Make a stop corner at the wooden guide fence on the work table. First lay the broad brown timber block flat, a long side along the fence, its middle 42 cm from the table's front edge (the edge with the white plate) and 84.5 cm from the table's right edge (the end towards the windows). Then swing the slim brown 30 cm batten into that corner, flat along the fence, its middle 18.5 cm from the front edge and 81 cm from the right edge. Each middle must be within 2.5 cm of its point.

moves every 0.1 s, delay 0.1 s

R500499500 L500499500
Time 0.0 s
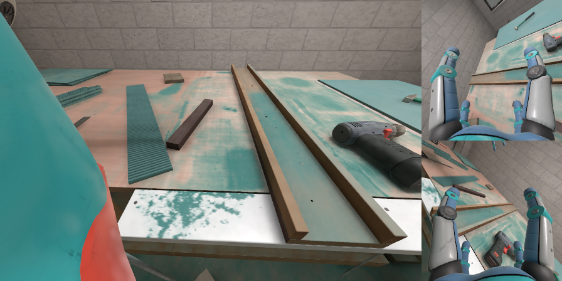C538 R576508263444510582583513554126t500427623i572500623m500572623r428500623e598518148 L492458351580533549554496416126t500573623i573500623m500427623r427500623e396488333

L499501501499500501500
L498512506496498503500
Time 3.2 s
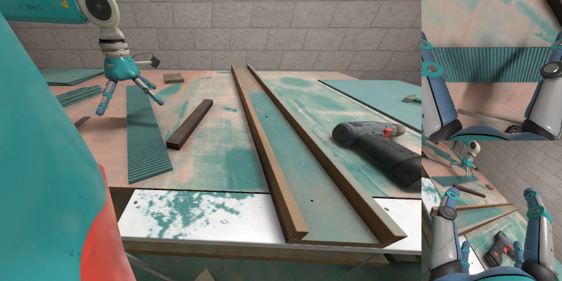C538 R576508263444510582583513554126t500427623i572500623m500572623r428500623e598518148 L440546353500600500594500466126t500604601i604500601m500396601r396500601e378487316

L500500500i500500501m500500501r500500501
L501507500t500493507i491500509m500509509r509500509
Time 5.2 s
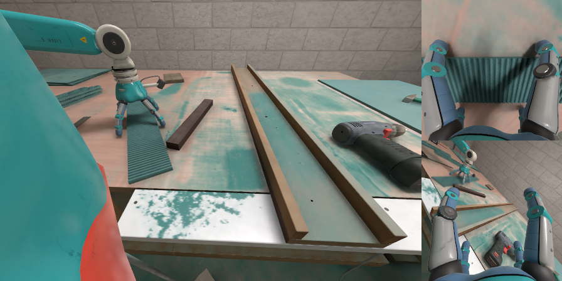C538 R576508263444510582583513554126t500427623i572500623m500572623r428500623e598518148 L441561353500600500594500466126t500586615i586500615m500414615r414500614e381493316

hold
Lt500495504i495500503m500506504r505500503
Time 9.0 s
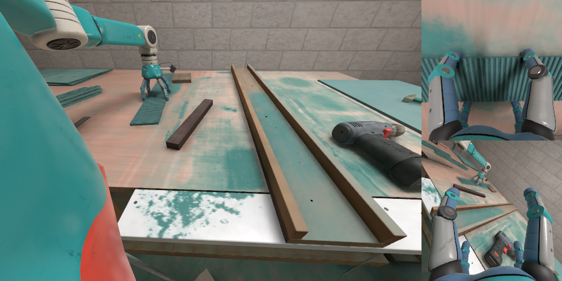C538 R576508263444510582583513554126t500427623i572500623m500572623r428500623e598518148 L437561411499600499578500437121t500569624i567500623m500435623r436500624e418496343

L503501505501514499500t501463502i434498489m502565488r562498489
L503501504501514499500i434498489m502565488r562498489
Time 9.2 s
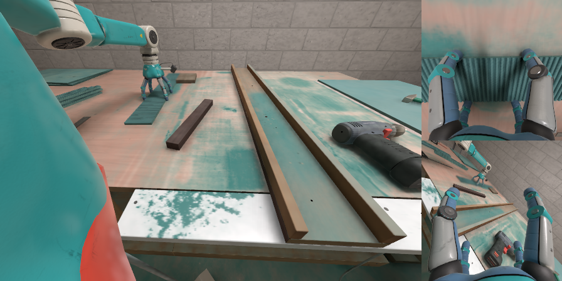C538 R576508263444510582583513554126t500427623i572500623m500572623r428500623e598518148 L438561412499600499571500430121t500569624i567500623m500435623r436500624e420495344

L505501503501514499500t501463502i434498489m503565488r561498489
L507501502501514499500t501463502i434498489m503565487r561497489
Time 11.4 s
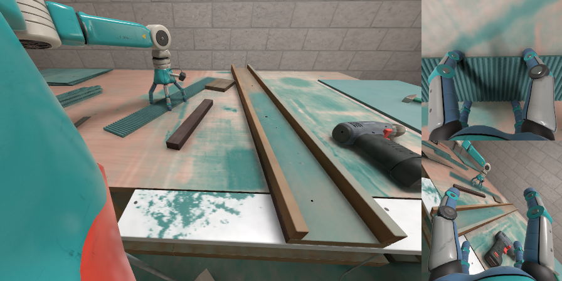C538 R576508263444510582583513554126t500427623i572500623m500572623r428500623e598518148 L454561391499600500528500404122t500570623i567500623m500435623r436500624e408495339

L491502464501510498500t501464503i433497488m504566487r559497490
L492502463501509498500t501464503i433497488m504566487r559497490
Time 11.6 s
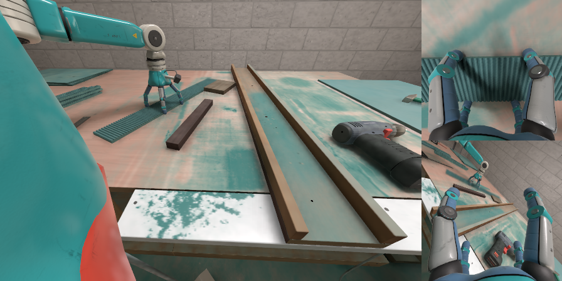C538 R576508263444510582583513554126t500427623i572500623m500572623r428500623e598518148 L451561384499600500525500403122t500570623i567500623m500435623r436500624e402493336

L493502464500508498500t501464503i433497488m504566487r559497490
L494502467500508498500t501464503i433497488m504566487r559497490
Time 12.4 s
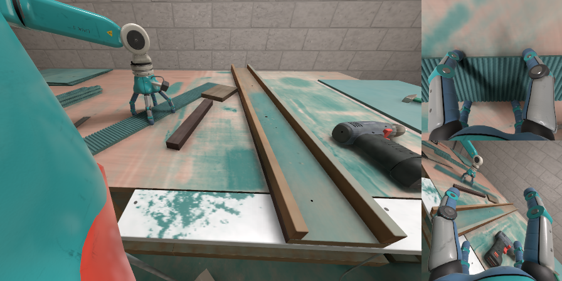C538 R576508263444510582583513554126t500427623i572500623m500572623r428500623e598518148 L447560367499600500520500402122t500570623i567500623m500435623r436500624e390484329

L503501495t501464503i433497489m505566487r558497491
L509501489501502498500t501464503i433497488m505566487r558497491
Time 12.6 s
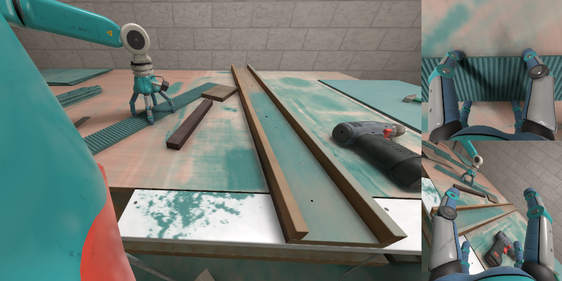C538 R576508263444510582583513554126t500427623i572500623m500572623r428500623e598518148 L447560367499600500520500402122t500570623i567500623m500435623r436500624e390484329

L516501482501499498500t501464503i433497488m505566487r558497491
L522501478501497498500t501464503i433497488m505566487r558497491
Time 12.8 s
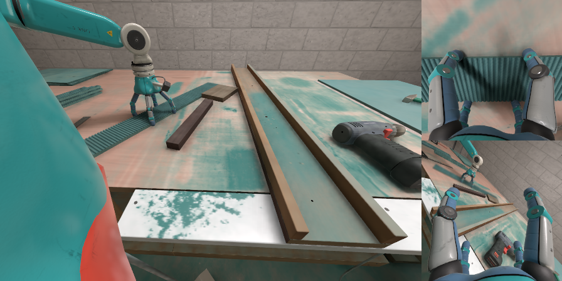C538 R576508263444510582583513554126t500427623i572500623m500572623r428500623e599518148 L449560365500600500523500403122t500570623i567500623m500435623r436500624e390484329

L525500477501495498500t501464503i433497488m505566487r558496491
L523500478501496498500t501464503i433497488m505566487r558496491
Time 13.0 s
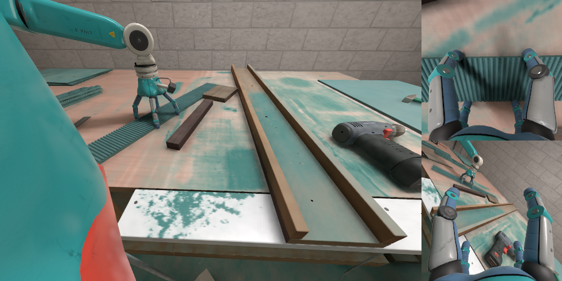C538 R576508263444510582583513554126t500427623i572500623m500572623r428500623e599518148 L453560360500600500529500404122t500570623i567500623m500435623r436500624e391486330

L517500480501497498500t501465503i433497488m505566487r558496491
L503500479501497498500t501465503i433497488m505566487r557496491
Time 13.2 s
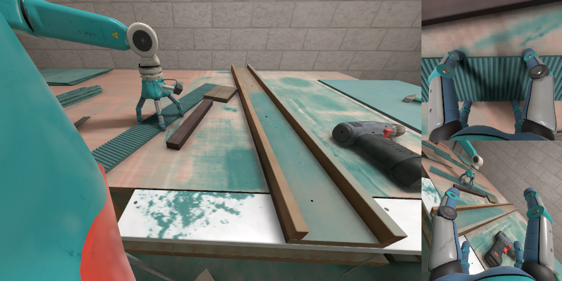C538 R576508263444510582583513554126t500427623i572500623m500572623r428500623e598518148 L457560356500600500534500406122t500570623i567500623m500435623r436500624e393488330

L491501476501498498500t501465503i433497488m505566487r557496491
L485501472t501465502i433497488m505566486r557496491
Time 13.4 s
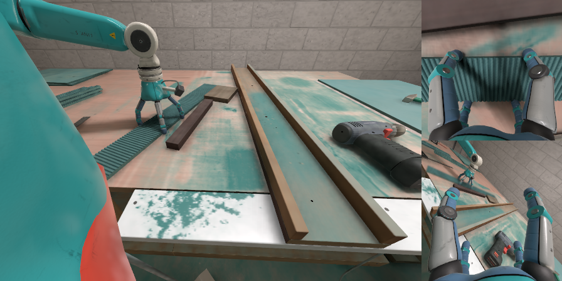C538 R576508263444510582583513554126t500427623i572500623m500572623r428500623e598518148 L457560352500600499537500407122t500570623i567500623m500435623r436500624e392489330

L485501468501500499500t501465502i433497488m505566486r557496491
L485502466t501465502i433497488m505566486r557496491
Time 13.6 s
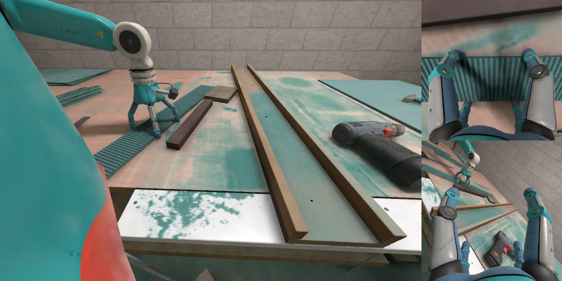C538 R576508263444510582583513554126t500427623i572500623m500572623r428500623e598518148 L454560346500600499537500407121t500570623i567500623m500435623r436500624e389486328

L485502465t501465503i433497488m505566486r557496491
L487502468t501465503i433497488m505566486r557496491
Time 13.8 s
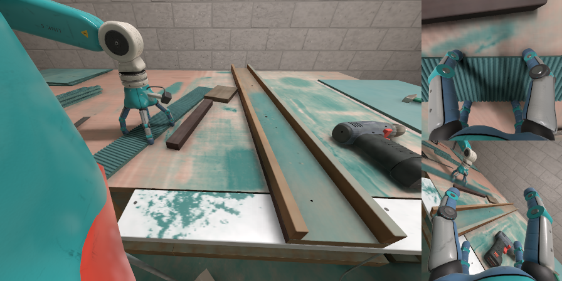C538 R576508263444510582583513554126t500427623i572500623m500572623r428500623e598518148 L451560339499600500537500407121t500570623i567500623m500435623r436500624e386482326

L489502474501501498500t501465503i433497488m505566486r557496491
L491501483501504498500t501465503i433496488m505566486r557496491
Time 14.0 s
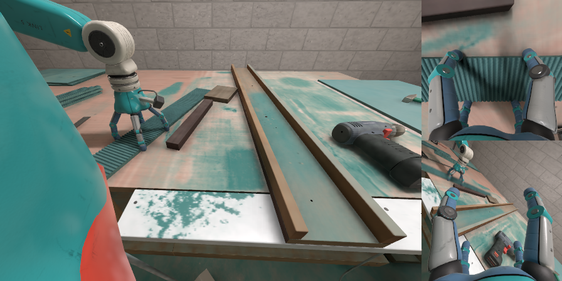C538 R576508263444510582583513554126t500427623i572500623m500572623r428500623e598518148 L449560335500600500537500407121t500570623i567500623m500435623r436500624e383479324

L492501489501506498500t501465503i432496488m506566486r556496492
L492501491501508498500t501465503i433496488m506566486r556496492
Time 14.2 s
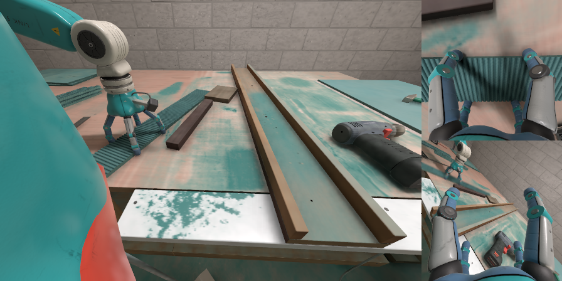C538 R576508263444510582583513554126t500427623i572500623m500572623r428500623e598518148 L447560331500600500535500406122t500570623i567500623m500435623r437500624e382477322

L492501492501510498500t501465503i433496488m506566486r556496492
L492501493501510498500t501465503i433496488m506566486r556496492
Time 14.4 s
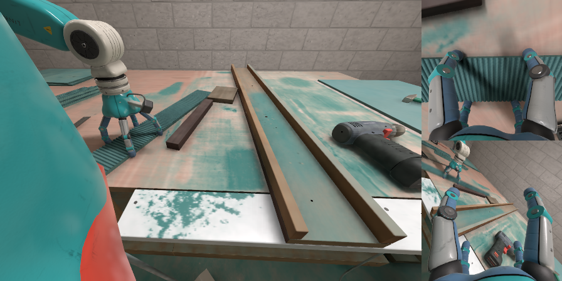C538 R576508263444510582583513554126t500427623i572500623m500572623r428500623e598518148 L445560329500600499531500405122t500570623i567500623m500435623r437500624e381475321

L492501495501510498500t501465503i433496488m506566486r556496492
L492501496501509499500t501465503i433496488m506566486r555496492
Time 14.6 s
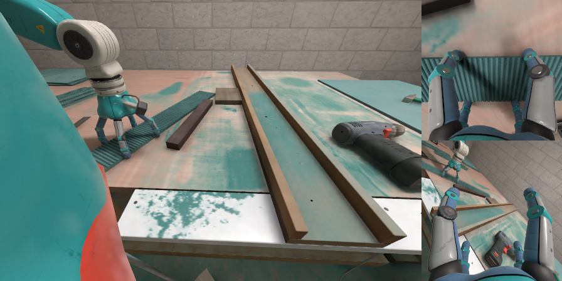C538 R576508263444510582583513554126t500427623i572500623m500572623r428500623e598518148 L443560328500600499527500404122t500570623i567500623m500435623r437500624e380473320

L493501496501509498500t501465503i433496488m506566486r555496492
Lt501465503i432496488m506566486r555496492
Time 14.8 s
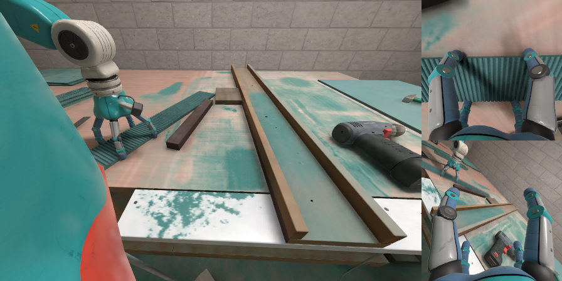C538 R576508263444510582583513554126t500427623i572500623m500572623r428500623e598518148 L442560328500600500525500403122t500570623i567500623m500435623r437500624e380471320

L499501497t501465503i433496488m506566486r555496492
Lt501465503i433496488m506566486r555496492
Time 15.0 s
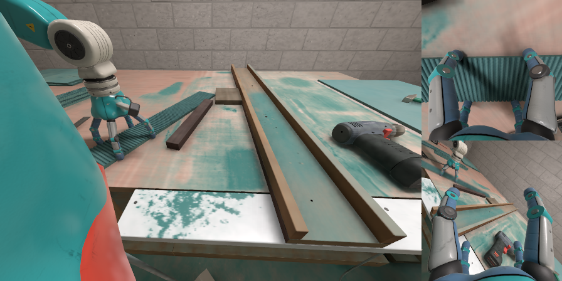C538 R576508263444510582583513554126t500427623i572500623m500572623r428500623e598518148 L441560327500600500525500403122t500570623i567500623m500435623r437500624e379470319

Lt502465503i432496488m506566486r555496492
L502500498501506498500t502465503i432496488m506566486r554496492
L505500501501502498500t502465503i432496488m506566486r554496492
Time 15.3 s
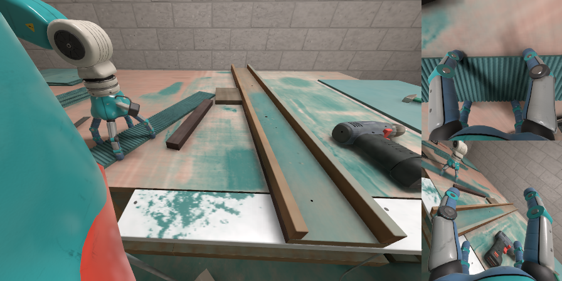C538 R576508263444510582583513554126t500427623i572500623m500572623r428500623e598518148 L441560327500600500525500403122t500570623i567500623m500435623r437500624e379470319

L508500506501498498500t502465503i432496488m506566486r554496493
L508500521t502465503i432496488m506566486r555496493
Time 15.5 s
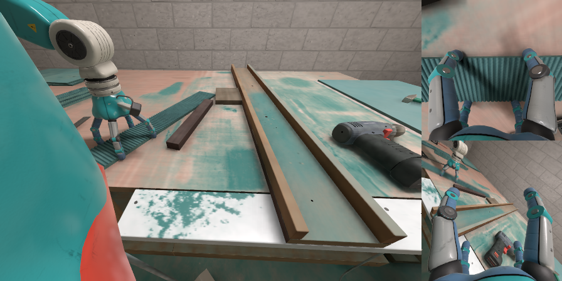C538 R576508263444510582583513554126t500427623i572500623m500572623r428500623e599518148 L442560328500600500526500404122t500570623i567500623m500435623r436500624e379471319

L505499535501502498500t502465503i432496488m506566486r555496493
L503499544501503498500t502465503i432496488m506566486r555496493
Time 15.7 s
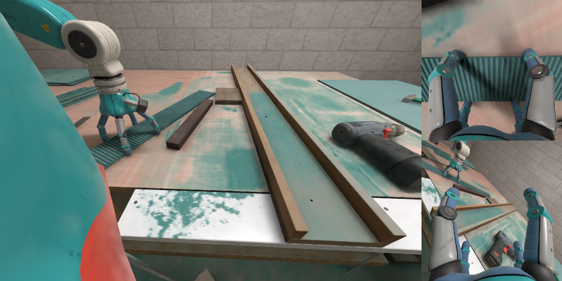C538 R576508263444510582583513554126t500427623i572500623m500572623r428500623e598518148 L443560333500600499527500404122t500570623i567500623m500435623r436500624e381472321

L504499545501504498500t502465503i432496488m507566486r554496493
L509499539502506499500t502465503i432496488m507566486r554496493
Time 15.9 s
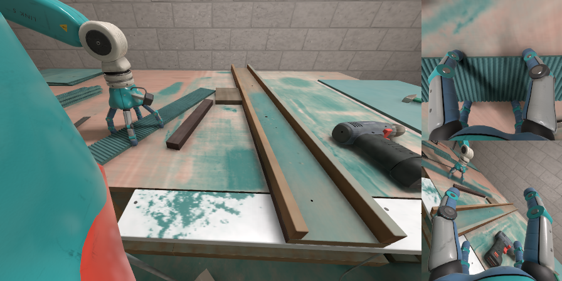C538 R576508263444510582583513554126t500427623i572500623m500572623r428500623e599518148 L443560343500600499527499404122t500570623i567500623m500435623r436500624e383471323

L512499530502507499500t502465503i432496488m507566486r554496493
L512499522501507498500t502465503i432496488m507567486r554496493
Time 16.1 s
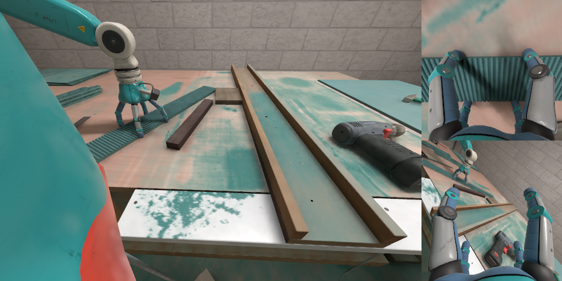C538 R576508263444510582583513554126t500427623i572500623m500572623r428500623e598518148 L445560351500600500524500403122t500570623i567500623m500435623r436500624e385473325

L510499513501508498500t502465503i432496488m507567486r554496493
L507500498t502465503i432496488m507567486r554496493
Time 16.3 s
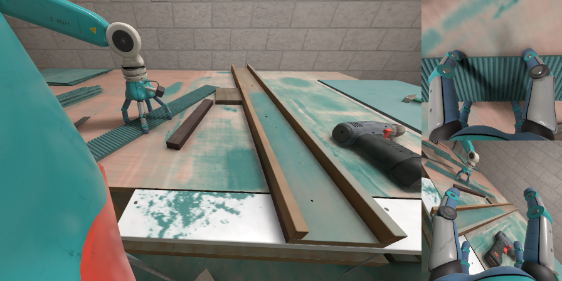C538 R576508263444510582583513554126t500427623i572500623m500572623r428500623e599518148 L447560355500600500523500403122t500570623i567500623m500434623r436500624e387477327

L504500483502508498500t502465503i433496488m507567486r554496493
L503500474501509498500t502465503i433496487m507567486r553496493
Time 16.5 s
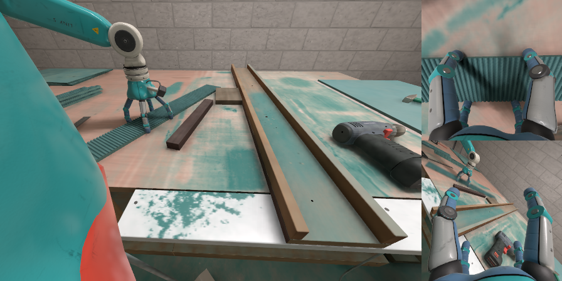C538 R576508263444510582583513554126t500427623i572500623m500572623r428500623e599518148 L448560354500600500523500403122t500570623i566500623m500434623r436500624e388477328

L502500471501510498500t502465503i433496487m507567486r553496493
L502501472501511498500t502465503i433496487m507567486r553496493
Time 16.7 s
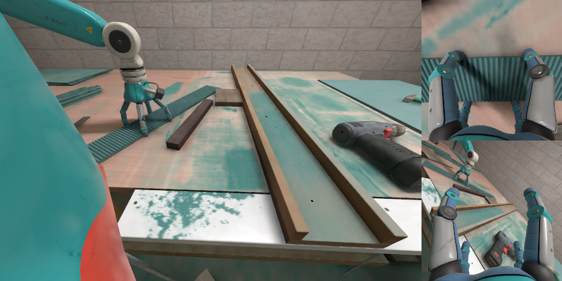C538 R576508263444510582583513554126t500427623i572500623m500572623r428500623e598518148 L448560351500600500523500403123t500570623i566500623m500434623r436500624e387476327

L502500475t502465503i433496487m507567486r553496493
L502500480t502465503i433496487m507567486r553496493
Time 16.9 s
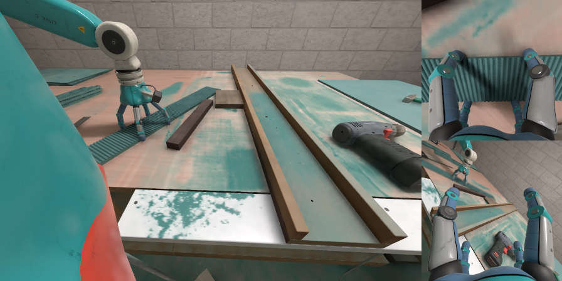C538 R576508263444510582583513554126t500427623i572500623m500572623r428500623e599518148 L447560345500600500523500403123t500570623i566500623m500434623r437500624e386475326

L502500485t502465503i433496487m507567486r553496493
L503500489501512498500t502465503i433496488m507567486r553496494
